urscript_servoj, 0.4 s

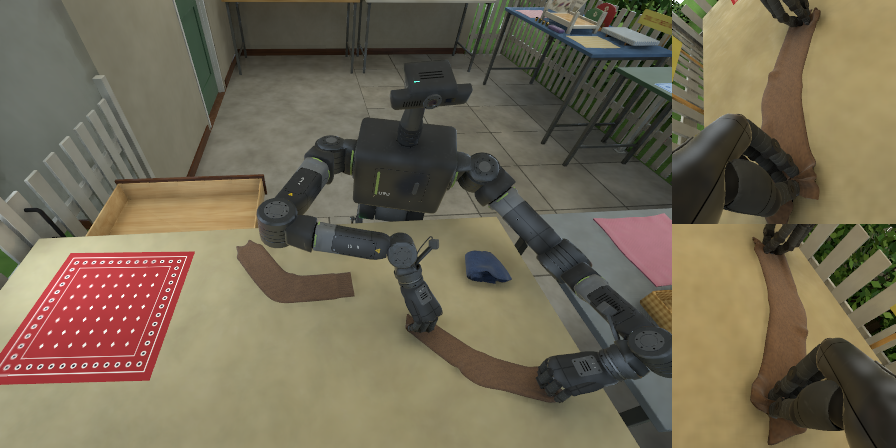R joints 103 16 -93 107 61 -62 54, 469 97 140, 1 1 -100, 70 71 1, 0, tips 15 41 126, 23 53 126, 4 53 126, -13 47 122, -27 49 109. L joints 69 47 -25 65 88 -102 -70, 563 385 140, 1 0 -100, -20 98 0, 0, tips 15 -38 125, 22 -53 126, 4 -51 126, -12 -47 122, -28 -49 110. Torso joints 153. Base. Camera 889 -67 902, -68 -11 -72, -18 98 2
servoj([1.8011, 0.2749, -1.6199, 1.8663, 1.0612, -1.0886, 0.9391]) # right
rq_move(255) # right
set_thumb([0.015, 0.041, 0.126]) # right
set_index([0.023, 0.053, 0.126]) # right
set_middle([0.004, 0.053, 0.126]) # right
set_ring([-0.013, 0.047, 0.122]) # right
set_little([-0.027, 0.049, 0.109]) # right
servoj([1.2007, 0.8262, -0.4338, 1.1372, 1.5415, -1.7878, -1.2289]) # left
rq_move(255) # left
set_thumb([0.015, -0.038, 0.125]) # left
set_index([0.022, -0.053, 0.126]) # left
set_middle([0.004, -0.051, 0.126]) # left
set_ring([-0.012, -0.047, 0.122]) # left
set_little([-0.028, -0.049, 0.110]) # left
set_torso([0.153])
set_base([0.000, 0.000, 0.0000])

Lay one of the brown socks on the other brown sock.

servoj([1.8410, 0.2903, -1.5827, 1.8772, 1.1268, -1.1250, 0.9181]) # right
set_thumb([0.017, 0.068, 0.115]) # right
set_index([0.020, 0.038, 0.121]) # right
set_middle([0.004, 0.044, 0.122]) # right
set_ring([-0.013, 0.048, 0.122]) # right
set_little([-0.028, 0.049, 0.109]) # right
servoj([1.2194, 0.8350, -0.4176, 1.2015, 1.5492, -1.7994, -1.1816]) # left
set_thumb([0.018, -0.060, 0.116]) # left
set_index([0.020, -0.041, 0.121]) # left
set_middle([0.005, -0.043, 0.123]) # left
set_little([-0.028, -0.050, 0.110]) # left
